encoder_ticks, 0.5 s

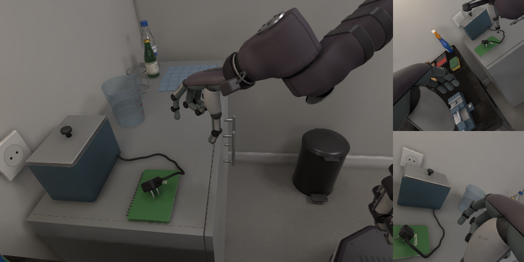R joints -33 45 -11 84 -74 44 108, 778 -25 175, 27 4 -96, 81 -54 21, 56, tips 15 -8 139, 15 92 141, 7 35 80, -9 32 70, -22 32 63. L joints -1 -14 16 126 -36 41 33, 476 226 270, 0 0 -100, -100 0 0, 114, tips 15 24 137, 21 -109 141, 4 -109 141, -13 -110 136, -28 -111 118. Torso joints 480. Camera 690 386 501, 16 -76 -63, -99 -13 -9
1678,2564,1921,3006,1205,2553,3275,56,15,-8,139,15,92,141,7,35,80,-9,32,70,-22,32,63,2042,1887,2235,3484,1642,2509,2422,114,15,24,137,21,-109,141,4,-109,141,-13,-110,136,-28,-111,118,480

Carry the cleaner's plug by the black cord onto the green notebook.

1667,2516,1916,3058,1204,2555,3276,57,15,-8,139,15,93,140,7,35,79,-9,32,70,-22,31,62,2042,1887,2235,3484,1641,2509,2423,114,15,24,137,21,-109,141,4,-109,141,-13,-110,136,-28,-111,118,480
